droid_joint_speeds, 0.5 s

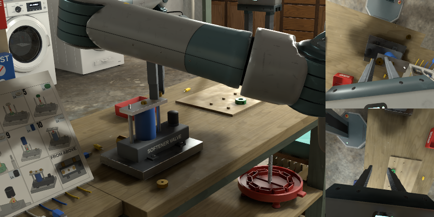R joints 117 54 -97 116 -70 96 -27, 508 -289 238, 0 0 -100, 100 -1 0, 56. L joints 105 29 -94 102 -76 90 -82, 581 102 180, 0 -1 -100, -42 91 -1, 38. Torso joints 674. Base. Camera -237 949 538, 65 -69 -32, -74 -68 -4

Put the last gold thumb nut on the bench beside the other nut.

[0.00, 0.00, 0.00, 0.00, 0.00, 0.00, 0.00, 0.56, -0.02, -0.01, 0.02, 0.00, -0.01, 0.03, -0.23, 1.00, 0.000, 0.000, 0.000, 0.000]
